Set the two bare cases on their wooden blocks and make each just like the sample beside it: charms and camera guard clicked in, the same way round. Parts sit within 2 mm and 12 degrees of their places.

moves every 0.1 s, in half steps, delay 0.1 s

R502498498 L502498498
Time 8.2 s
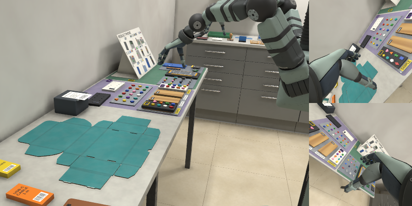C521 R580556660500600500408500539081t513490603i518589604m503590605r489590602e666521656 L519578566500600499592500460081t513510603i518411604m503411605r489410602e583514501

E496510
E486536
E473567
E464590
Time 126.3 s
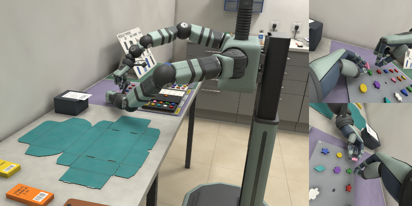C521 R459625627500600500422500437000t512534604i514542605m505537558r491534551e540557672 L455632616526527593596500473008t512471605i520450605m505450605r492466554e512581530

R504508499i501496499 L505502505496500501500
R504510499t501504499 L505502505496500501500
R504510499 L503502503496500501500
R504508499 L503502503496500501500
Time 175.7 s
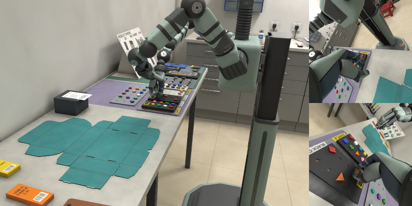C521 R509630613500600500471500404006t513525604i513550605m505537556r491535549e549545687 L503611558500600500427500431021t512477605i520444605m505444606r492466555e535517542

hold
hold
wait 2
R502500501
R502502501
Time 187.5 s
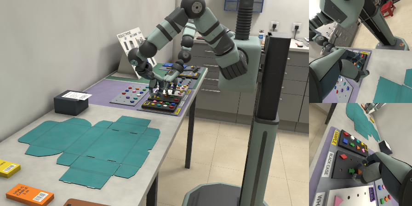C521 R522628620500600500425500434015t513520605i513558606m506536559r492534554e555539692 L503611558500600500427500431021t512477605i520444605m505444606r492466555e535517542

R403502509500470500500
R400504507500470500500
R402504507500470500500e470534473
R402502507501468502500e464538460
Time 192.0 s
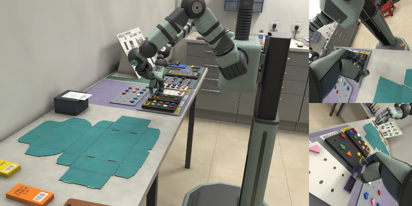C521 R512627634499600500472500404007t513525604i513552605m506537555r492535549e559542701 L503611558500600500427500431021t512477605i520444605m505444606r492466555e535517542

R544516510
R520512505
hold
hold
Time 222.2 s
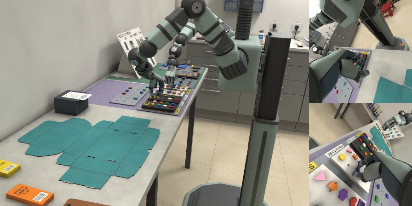C521 R526629645500600500474500404005t513527604i513552605m506537556r491535550e570540710 L503611558500600500427500431021t512477605i520444605m505444606r492466555e535517542

hold
R502500499
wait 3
R501500498
R501502498
R502502499
R502502501
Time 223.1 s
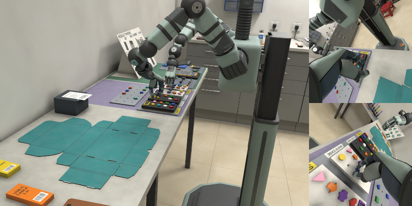C521 R526630645500600500474500404005t513527604i513552605m506537556r491535550e570541710 L503611558500600500427500431021t512477605i520444605m505444606r492466555e535517542

R502502501
R502502499
R502502499
R502502499
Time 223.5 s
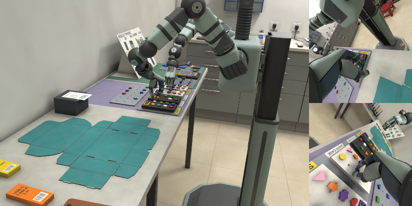C521 R526631645500600500474500404005t513527604i513552605m506537556r491535550e569541710 L503611558500600500427500431021t512477605i520444605m505444606r492466555e535517542

hold
hold
hold
R502500499t500502499i500497499
R502502499t499500500i500499500
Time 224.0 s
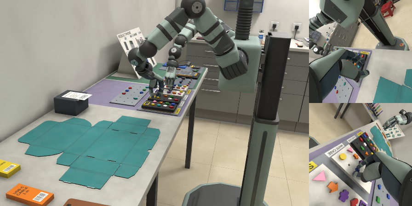C521 R526631645500600500474500404005t513527604i513552605m506537556r491535550e569541710 L503611558500600500427500431021t512477605i520444605m505444606r492466555e535517542

Rt500499500i500501500
hold
R502498501t500499500i500502500
Rt500499500i500502500
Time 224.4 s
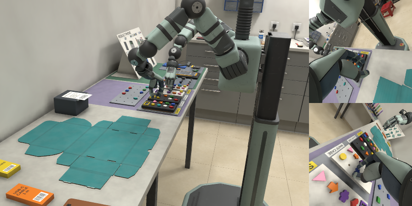C521 R526631645500600500474500404007t513525604i513553605m505537556r491535550e569541710 L503611558500600500427500431021t512477605i520444605m505444606r492466555e535517542

Rt500495500i500505500
R502496499m500499503r500499503
R497482503m500500504r500499504
R486470510m500500505r500499504e509494504
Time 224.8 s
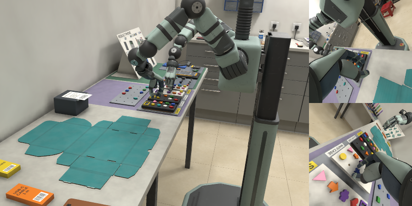C521 R525630645500600500474500404013t513521604i513558605m505536557r492534551e570540710 L503611558500600500427500431021t512477605i520444605m505444606r492466555e535517542

R462478527r500500503
R440494544
R425504552m500500502
R421504553r500500501
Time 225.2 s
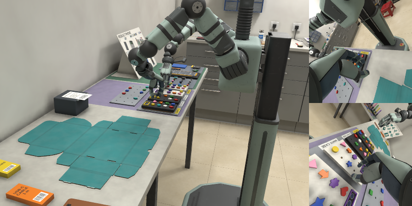C521 R515627652500600500474500404015t513520604i513559606m506536561r492534555e568542709 L503611558500600500427500431021t512477605i520444605m505444606r492466555e535517542

R424504555
R426506554
R434514547
R444522538500502500500
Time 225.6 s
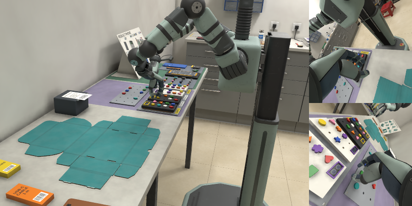C521 R500628662500600500474500403015t513520604i513559606m506536563r492534555e563545707 L503611558500600500427500431021t512477605i520444605m505444606r492466555e535517542

R469530523
R492532508
R502520501
hold
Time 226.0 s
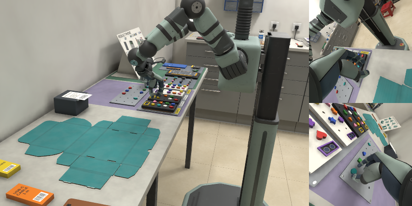C521 R491634668501600500473500404015t513520604i513559606m506536563r492534556e557551704 L503611558500600500427500431021t512477605i520444605m505444606r492466555e535517542

hold
hold
hold
R502502499t500503500i500496500
R502504499t500505500i500495500
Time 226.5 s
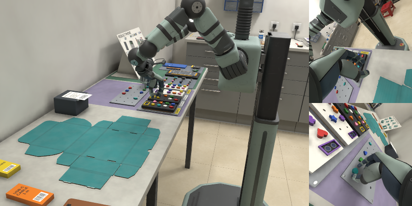C521 R492635668500600500473500404015t513520604i513559606m506536563r492534556e557552704 L503611558500600500427500431021t512477605i520444605m505444606r492466555e535517542

Ri500495500
Rt499500500
Rt500504499i500495499m500500499r500500499
Rt501506498i501493498m500500497r500500497
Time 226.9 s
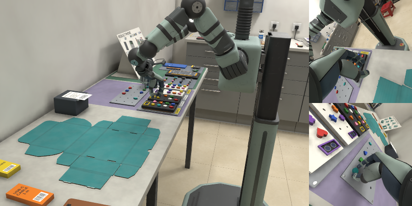C521 R491635668500600500473500404010t513523605i513554606m506536563r492534556e557552704 L503611558500600500427500431021t512477605i520444605m505444606r492466555e535517542

hold
Rt500507498i500495498m500500497
Ri500495499m500500497r500500498
Rr500500498
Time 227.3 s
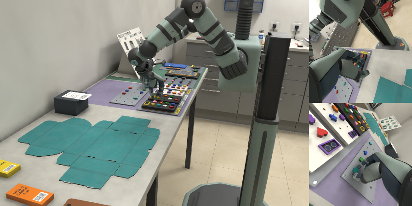C521 R491635668500600500473500404007t513525604i513551605m506536560r492534553e557552704 L503611558500600500427500431021t512477605i520444605m505444606r492466555e535517542

R502498499m500500497r500500498
R502488499r500500498
R503476497
R510464483t501504500i501497499m500501498r500501499
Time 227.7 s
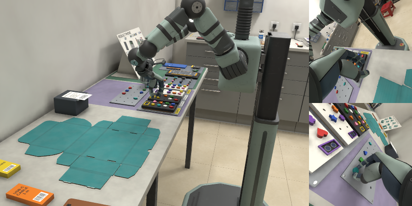C521 R491635668500600500473500404007t513525604i513551605m506536556r492534550e557552704 L503611558500600500427500431021t512477605i520444605m505444606r492466555e535517542

R519458464t501503500m500501500
R528472438e508482498
R533488418t500503499i500497499m500500502r500500501
R537496411
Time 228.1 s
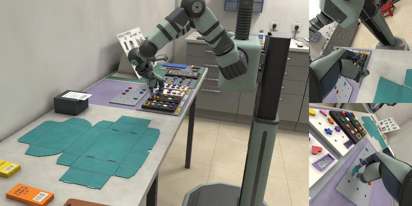C521 R496628657500600500473500404008t513525604i514552605m506537556r492535549e559546703 L503611558500600500427500431021t512477605i520444605m505444606r492466555e535517542

R537498411
R539498410
R539496410
R540496412
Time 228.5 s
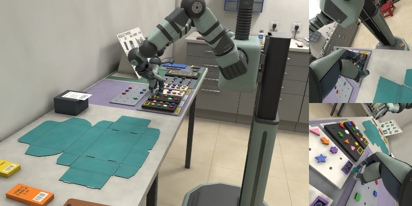C521 R504627637500600500473500404007t513525604i513552605m506537557r492535550e556543698 L503611558500600500427500431021t512477605i520444605m505444606r492466555e535517542

R538498413
R536498413498500501500e475504463
R536498419
R528506442
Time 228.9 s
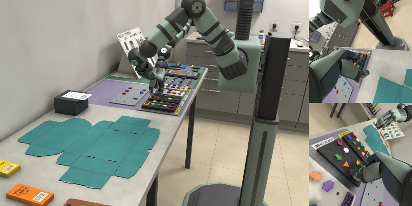C521 R512627618500600500473500404007t513525604i513552605m506537557r492535550e552542690 L503611558500600500427500431021t512477605i520444605m505444606r492466555e535517542

R517516466
R508512485
hold
hold
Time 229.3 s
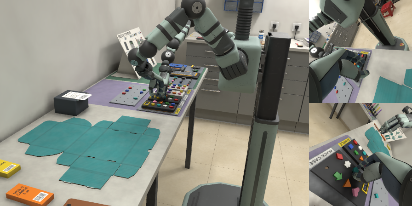C521 R515630611500600500473500404007t513525604i513552605m506537557r492535550e550543687 L503611558500600500427500431021t512477605i520444605m505444606r492466555e535517542

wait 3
R502500501
hold
R503500503
R503502503
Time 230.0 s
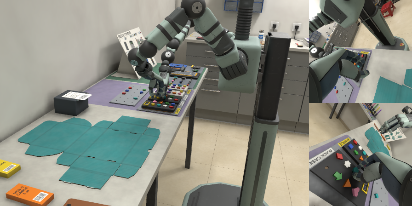C521 R515630611500600500473500404007t513525604i513552605m506537557r492535550e550543687 L503611558500600500427500431021t512477605i520444605m505444606r492466555e535517542

R502502501
R502502501
R502502501
R502502501
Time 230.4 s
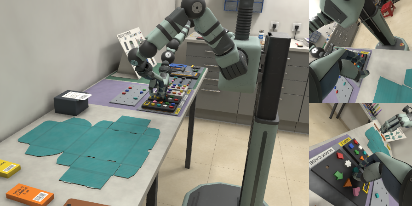C521 R515630612500600500473500404007t513525604i513552605m506537557r492535550e549543687 L503611558500600500427500431021t512477605i520444605m505444606r492466555e535517542

R502502501
R502502501
hold
hold
